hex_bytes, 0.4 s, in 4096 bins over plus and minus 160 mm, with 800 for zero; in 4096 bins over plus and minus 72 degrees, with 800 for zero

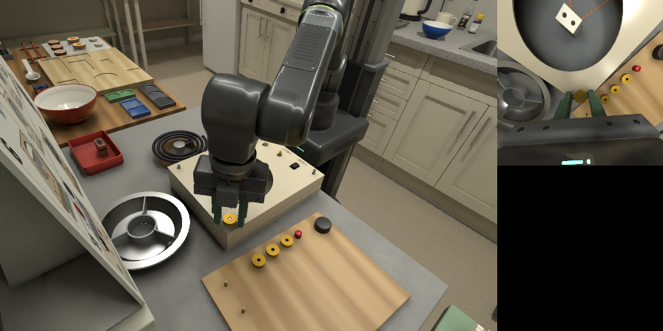R -3 412 337, 0 100 0, 99 0 -12, 31. Base. Camera 1345, 5 65 76, 100 -8 0

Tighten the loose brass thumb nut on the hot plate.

8027FD7FF8097F7562B78800800800
